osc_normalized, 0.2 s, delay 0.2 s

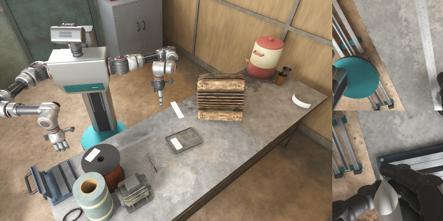R 562 -80 168, 2 1 -100, 93 37 2, 0, tips 0 -10 142, 23 0 144, 0 6 146, -23 -1 144. L 232 501 203, 0 0 -100, 100 5 0, 126, tips 0 74 145, 23 -73 147, 0 -73 147, -23 -73 147. Base. Camera 1379 403 1198, -71 9 -70, 12 99 0

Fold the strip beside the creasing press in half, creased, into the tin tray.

[-0.099, -0.216, 0.148, 0.008, 0.001, -0.124, 1.00, 0.000, -0.009, 0.005, 0.000, 0.000, 0.000, 0.000, 0.006, 0.001, 0.000, 0.000, 0.000, 0.000, 0.000, 0.000, 0.000, 0.000, 0.000, -1.00, 0.000, 0.000, 0.000, 0.000, 0.000, 0.000, 0.000, 0.000, 0.000, 0.000, 0.000, 0.000, 0.000, 0.000, 0.000]
